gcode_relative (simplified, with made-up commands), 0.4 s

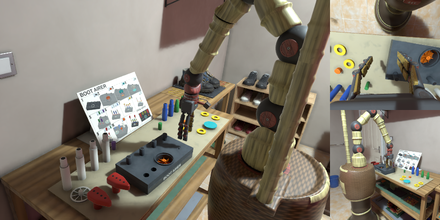R 405 -77 115, 0 1 -100, -17 98 1, 81. Camera -84 816 741, 51 -73 -45, -80 -60 6

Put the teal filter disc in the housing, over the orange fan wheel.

G91 G1 X2.9 Y-95.7 Z-12.9 A0.0 B0.2 C7.6 S91.8
